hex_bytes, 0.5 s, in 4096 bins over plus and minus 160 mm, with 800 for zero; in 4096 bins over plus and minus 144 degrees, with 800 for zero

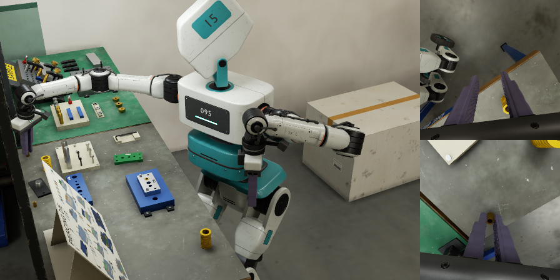R -748 1116 1845, -18 98 8, -40 0 -92, 14. L 109 975 1318, 0 100 -1, -11 -1 -99, 39. Base. Camera 1994, -1 51 86, 100 2 0

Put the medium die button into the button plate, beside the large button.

88A875589800800800FF3800800800800800800B0F800800800
